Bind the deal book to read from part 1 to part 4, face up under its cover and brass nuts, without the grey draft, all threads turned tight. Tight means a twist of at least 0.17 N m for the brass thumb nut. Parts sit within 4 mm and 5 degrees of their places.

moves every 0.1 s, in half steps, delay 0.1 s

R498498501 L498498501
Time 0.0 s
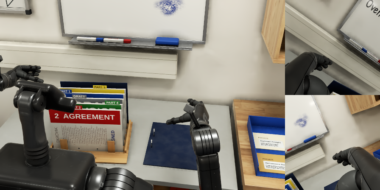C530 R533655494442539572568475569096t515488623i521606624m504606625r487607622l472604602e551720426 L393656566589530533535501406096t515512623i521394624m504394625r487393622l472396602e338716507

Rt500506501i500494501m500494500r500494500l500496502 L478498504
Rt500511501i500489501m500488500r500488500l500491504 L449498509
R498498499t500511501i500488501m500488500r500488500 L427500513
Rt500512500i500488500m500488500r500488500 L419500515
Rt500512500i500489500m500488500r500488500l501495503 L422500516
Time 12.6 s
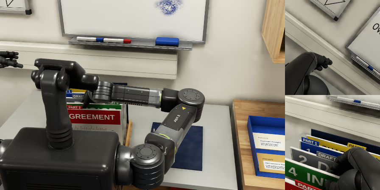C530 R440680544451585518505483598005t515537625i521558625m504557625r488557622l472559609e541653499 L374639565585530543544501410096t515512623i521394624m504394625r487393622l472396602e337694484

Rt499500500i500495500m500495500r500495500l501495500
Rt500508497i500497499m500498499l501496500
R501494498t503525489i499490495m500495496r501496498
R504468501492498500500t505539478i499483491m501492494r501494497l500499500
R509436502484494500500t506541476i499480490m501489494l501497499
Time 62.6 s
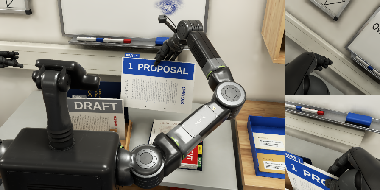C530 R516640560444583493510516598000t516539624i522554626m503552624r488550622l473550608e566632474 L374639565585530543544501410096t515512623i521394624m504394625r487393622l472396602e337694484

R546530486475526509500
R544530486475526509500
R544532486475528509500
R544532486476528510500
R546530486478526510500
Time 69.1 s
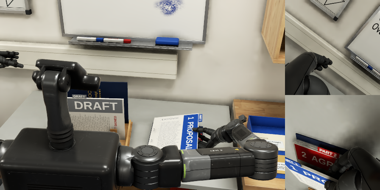C530 R556715544424507564512599503004t515534625i521554626m504554625r487553622l473551608e584660438 L374639565585530543544501410096t515512623i521394624m504394625r487393622l472396602e337694484

R498498501474504478500t500495500i500508500m500507500r500506500l500508500
R500500500474504478500i500506500r500507499l499509500
R502502501472504480500t500498500r500507499l499508500
R504502501472504480500t500501500l500508500
R508502500476504481500r500501500l500506500
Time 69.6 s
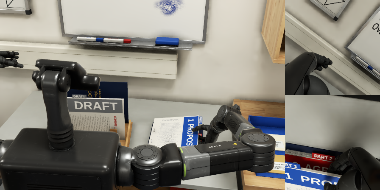C530 R557716544430537561530593478016t515530625i521561626m504561625r487561621l472564609e583657444 L374639565585530543544501410096t515512623i521394624m504394625r487393622l472396602e337694484

R512502497481504484500
R517502495487502489500l500501500
R521502494
R526500495l500499500
R530496494l500498500
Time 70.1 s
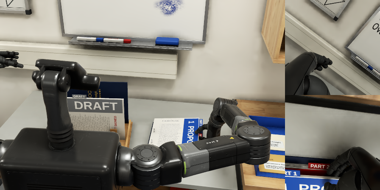C530 R561718544437554556540584464015t515532625i521561626m504562625r487563622l473570609e582655449 L374639565585530543544501410096t515512623i521394624m504394625r487393622l472396602e337694484

R535492493l500496500
R537490490r501498500l500496500
R523494494r500499500l500496500
hold
hold
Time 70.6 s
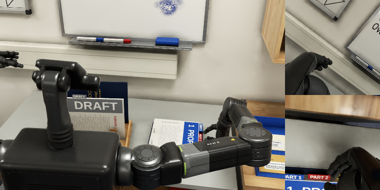C530 R570717542437554556540584464015t515532625i521561626m504562625r488562622l473565609e583656447 L374639565585530543544501410096t515512623i521394624m504394625r487393622l472396602e337694484

R498496499
R498492499
R490468501501496498500e501486496
R478444504505492495500e501480496
R463438508510486491500
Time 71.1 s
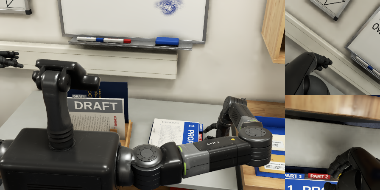C530 R569715543437554555541584465015t515532625i521561626m504562625r487562622l473564609e583654447 L374639565585530543544501410096t515512623i521394624m504394625r487393622l472396602e337694484

R449446509513480488500
R437454512515476486500
R431462514516474483500
R427464515518472483500
R427462515518470483500
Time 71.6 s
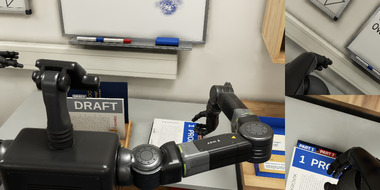C530 R555702545433555550555582483015t515532625i521561626m504562625r487562622l473564609e582651447 L374639565585530543544501410096t515512623i521394624m504394625r487393622l472396602e337694484

R429464514516470483500
R427466515517472485500
R425464515519472485500e490478523
R427464515518472483500e489480528
R427462515518472483500e487484530
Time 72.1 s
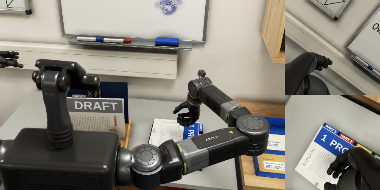C530 R536693549430558541568573513015t515532625i521561626m504562625r487562622l473564609e580648453 L374639565585530543544501410096t515512623i521394624m504394625r487393622l472396602e337694484

R427466513518472483500e485482531
R427464515519470485500
R427464515519470485500
R429462514518472483500
R427462513518472483500
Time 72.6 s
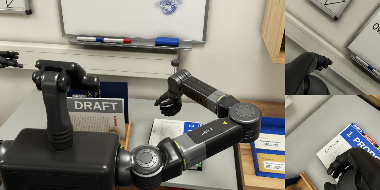C530 R516684553429563532570557542015t515532625i521561626m504562625r487562622l473564609e576643461 L374639565585530543544501410096t515512623i521394624m504394625r487393622l472396602e337694485

R427464513518472483500
R427466515519472485500
R428466517519472485500e469476539
R429468521517472485500e465472540
R430472525518472483500
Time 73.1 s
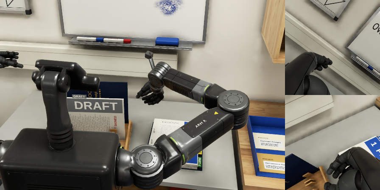C530 R497676557432569525563537568015t515532625i521561626m504562625r487562622l473564609e569638472 L374639565585530543544501410096t515512623i521394624m504394625r487393622l472396602e337694484

R433478530518472483500
R435480536519472485500
R434482540519472485500
R435484542518472483500e448488545
R435484542519474485500e447486541
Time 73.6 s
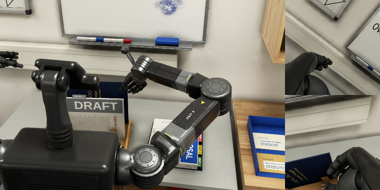C530 R479670566438576520547516587015t515532625i521561626m504562625r487562622l473564609e558634484 L374639565585530543544501410096t515512623i521394624m504394625r487393622l472396602e337694484

R436482540519474485500
R436484540519472485500
R436484542519472485500
R436484542519472485500
R436484542519472485500
